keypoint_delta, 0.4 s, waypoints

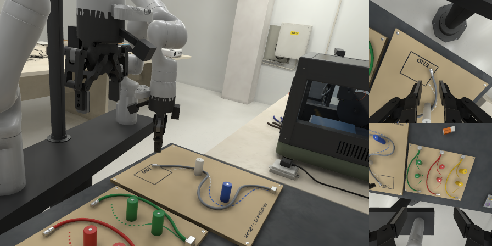R -133 155 494, 0 100 0, -34 0 -94, 85. L -35 359 791, 1 100 -1, 0 1 100, 34. Camera 447, 4 34 94, 99 -12 0

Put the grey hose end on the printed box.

R500500500500500500500500500 L499500502495500503497501503
